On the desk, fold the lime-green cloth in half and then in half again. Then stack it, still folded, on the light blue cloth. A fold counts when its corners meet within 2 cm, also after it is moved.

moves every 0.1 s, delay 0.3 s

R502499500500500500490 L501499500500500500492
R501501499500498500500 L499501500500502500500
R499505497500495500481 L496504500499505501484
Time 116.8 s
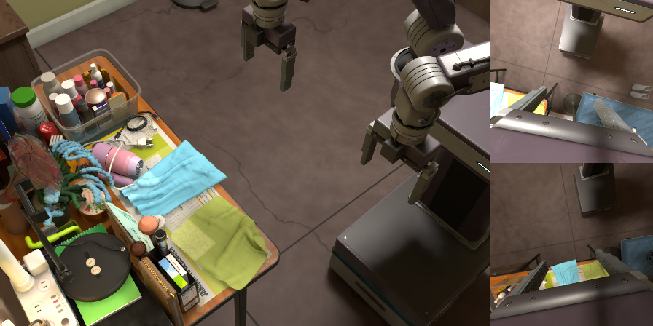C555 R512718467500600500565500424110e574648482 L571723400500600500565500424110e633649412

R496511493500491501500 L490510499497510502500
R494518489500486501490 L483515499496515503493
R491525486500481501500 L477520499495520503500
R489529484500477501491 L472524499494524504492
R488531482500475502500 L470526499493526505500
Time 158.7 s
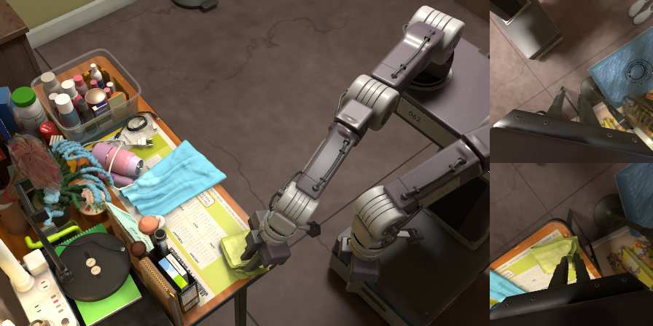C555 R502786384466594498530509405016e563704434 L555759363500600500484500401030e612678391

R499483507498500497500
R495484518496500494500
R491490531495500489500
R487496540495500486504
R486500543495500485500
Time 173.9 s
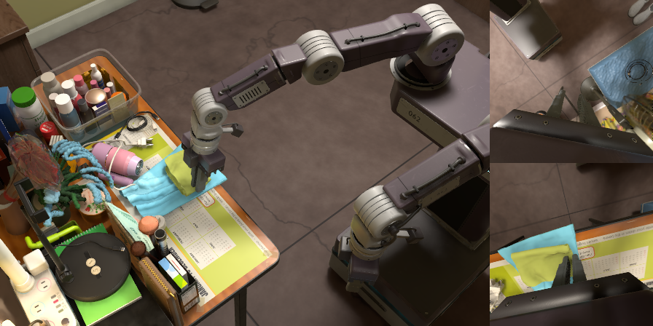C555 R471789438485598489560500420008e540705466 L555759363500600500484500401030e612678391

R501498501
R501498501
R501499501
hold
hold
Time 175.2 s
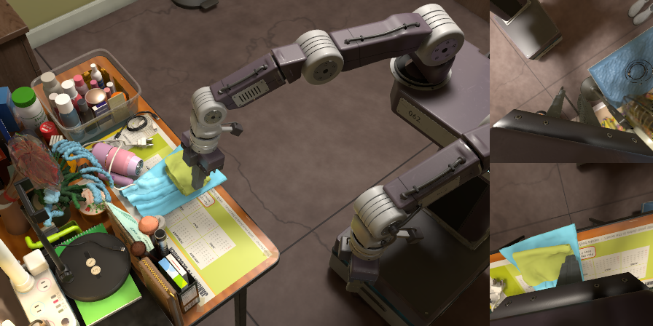C555 R471789438485598489560500420000e540705466 L555759363500600500484500401030e612678391

R502492500500500500518
R503490500503500501500
R503490500506499502511
R503492500508499503500
R504494500509499503500
R503500501507499502500
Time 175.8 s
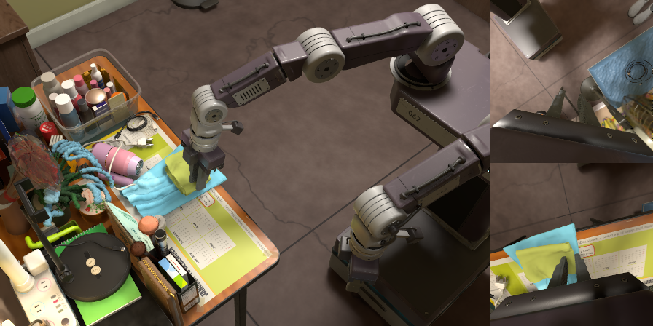C555 R471785438483598493560504420029e541702465 L555759363500600500484500401030e612678391

R503505501504500501500
R502508501
R502509500
R501507500
R502505500
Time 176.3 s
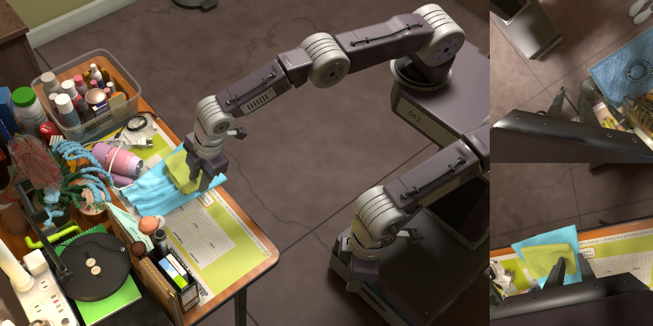C555 R472787438481598502561514422029e542703461 L555759363500600500484500401030e612678391

hold
hold
hold
R501499501500500501493
hold
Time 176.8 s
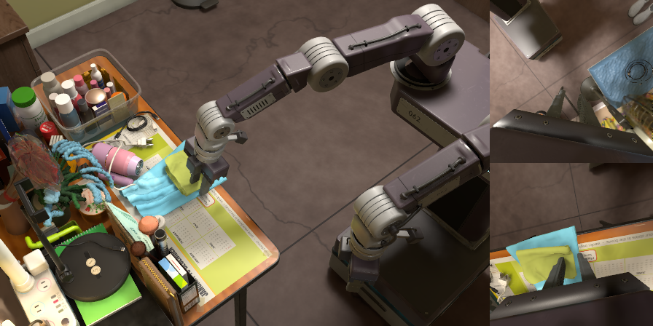C555 R472789438481598502561514422029e542705461 L555759363500600500484500401030e612678391

R502499500
hold
R501499500500500500492
R500499502
R500500503500500500494
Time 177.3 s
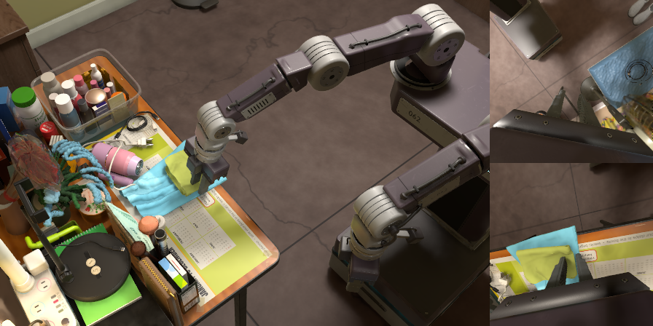C555 R472789438480598502561514422022e542704461 L555759363500600500484500401030e612678391

R500500503
R500499503500500500495
R499499503
R499500503
R500500503
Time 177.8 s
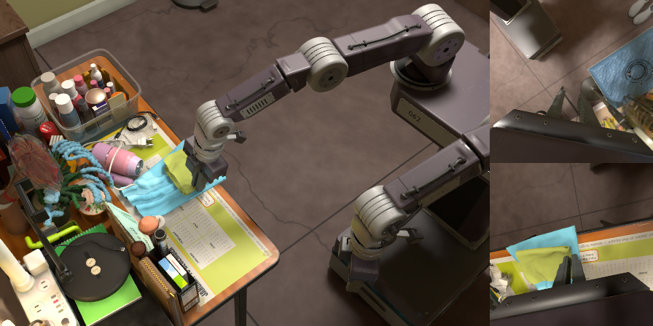C555 R471790439480598502561514422002e541706462 L555759363500600500484500401030e612678391

R501500503
hold
hold
hold
R501496500502500501500
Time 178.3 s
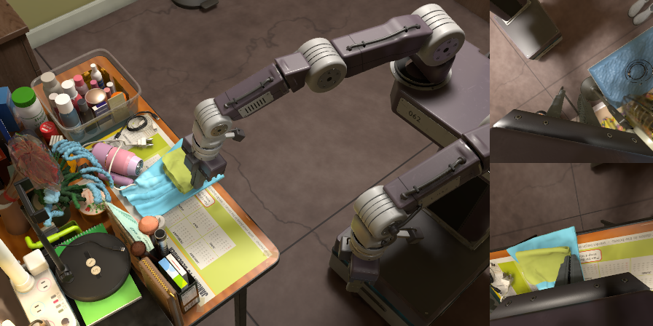C555 R470790440480598502561514422002e541707463 L555759363500600500484500401030e612678391

R501492501504500502500
R501487502507500504500
R501484503510500506500
R501483503513501508500
R500484504515501509500
R500485504515501510500
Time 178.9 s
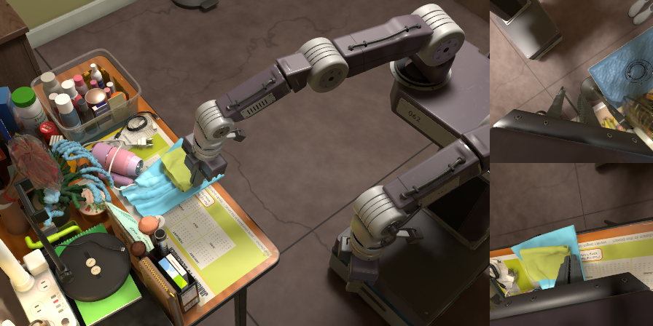C555 R470787441476597509560522423002e543703460 L555759363500600500484500401030e612678391

R500485503515500511500
R501485503516500511500
R501486504516501511500
R500486505515501511500
R499486504514500511500
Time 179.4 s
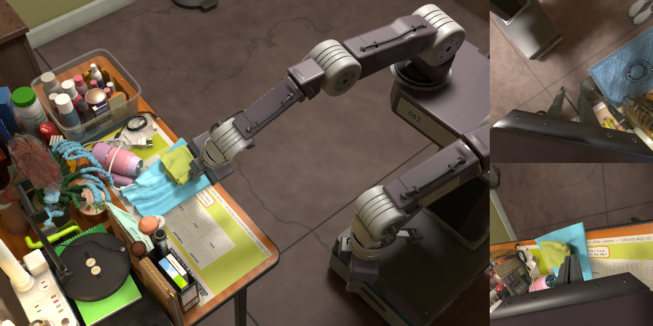C555 R469779442461586533553551432002e548700451 L555759363500600500484500401030e612678391

R500486504514499511500
R500486504515499512500
R500486505515499512500
R500486504514499512500
R500485504514499512500
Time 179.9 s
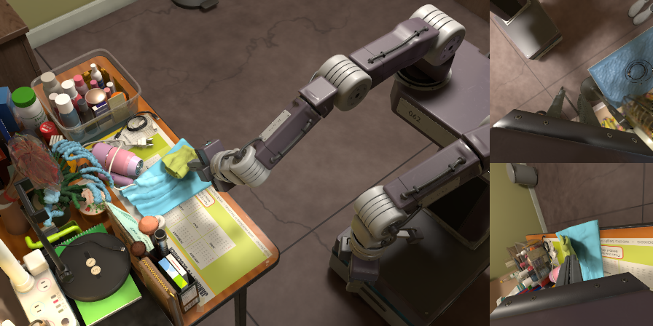C555 R468772444446565553540576449000e552705445 L555759363500600500484500401030e612678391

R501486504514499512500
R501486504514498512500
R501485503514497512500
R501485503514497512500
R501485503514497511500
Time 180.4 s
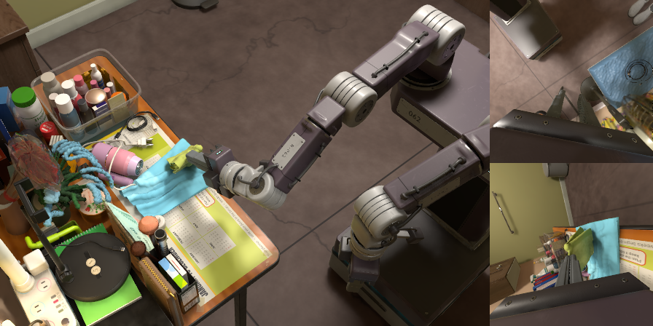C555 R468766446435540565525592469000e555711441 L555759363500600500484500401030e612678391

R501485503514497511500
R501485503514496512500
R502486502514496512500
R502486502513497510500
R502489502510498508500
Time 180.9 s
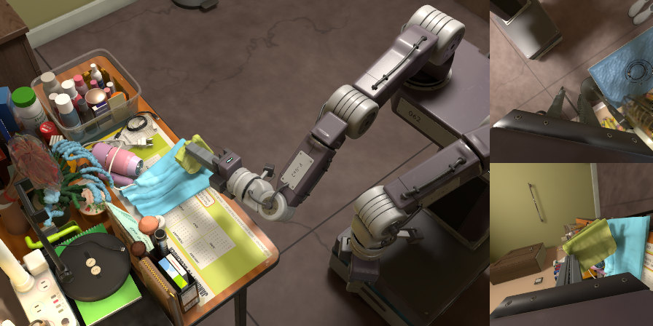C555 R468759447426509567506600494000e557719440 L555759363500600500484500401030e612678391

R502492501506498505500
R502496501503499503500
hold
hold
hold
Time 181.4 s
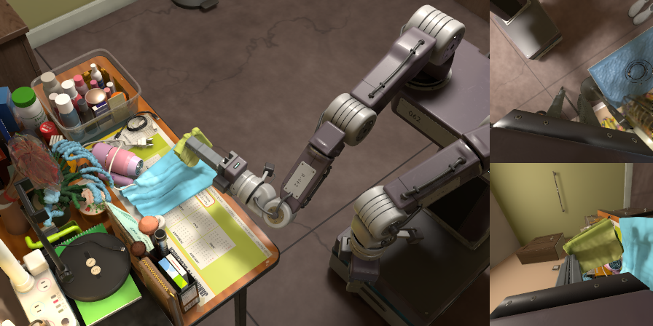C555 R468753447423484562490599513000e557726441 L555759363500600500484500401030e612678391

hold
hold
R501499501
hold
hold
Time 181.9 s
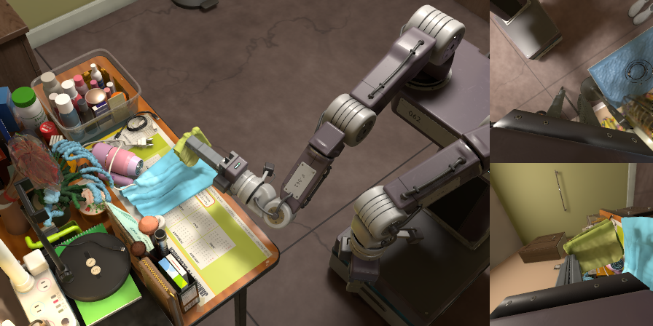C555 R468753448423483562489598514000e557727441 L555759363500600500484500401030e612678391

R501499501
hold
hold
hold
R498499502500499499500
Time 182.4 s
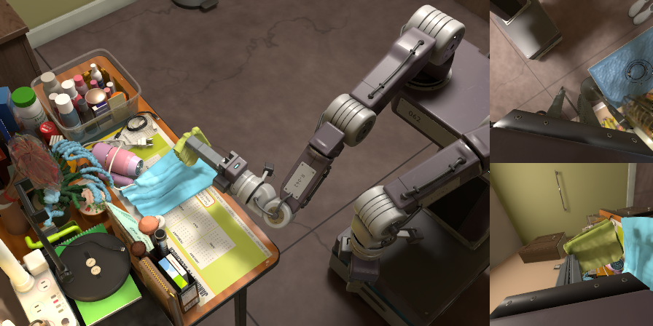C555 R468753448423483562489598514000e557727441 L555759363500600500484500401030e612678391

R494501504499499499500
R488503506498498499500
R483504508498497498500
R481504509498497497500
R481505508497496497500
